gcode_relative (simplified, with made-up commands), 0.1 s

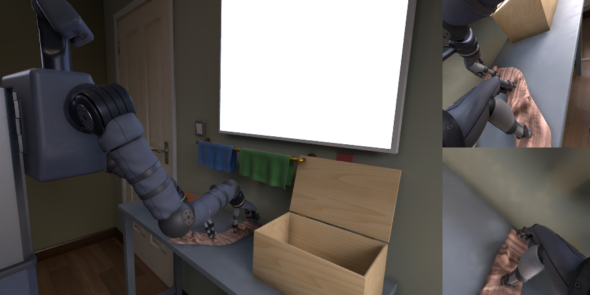R 619 -252 19, 6 0 -100, 100 0 6, 96, tips 15 -8 123, 21 104 125, 4 105 125, -13 106 122, -28 103 103. L 426 -164 16, 2 -2 -100, -64 76 -3, 96, tips 15 8 123, 21 -105 125, 4 -105 125, -12 -106 122, -28 -103 103. Camera -224 -815 506, 77 62 -15, 63 -77 1

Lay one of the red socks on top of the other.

T1 G91 G1 X-0.7 Y0.3 Z2.3 A-0.1 B0.4 C-0.3 S95.5
T1 M100 (index) 0.0 -1.0 0.5
T1 M100 (middle) 0.0 -1.8 0.8
T1 M100 (ring) 0.0 -1.6 0.0
T1 M100 (little) -0.1 -1.1 0.5
T2 G91 G1 X0.0 Y0.0 Z0.0 A0.0 B0.0 C0.0 S95.0
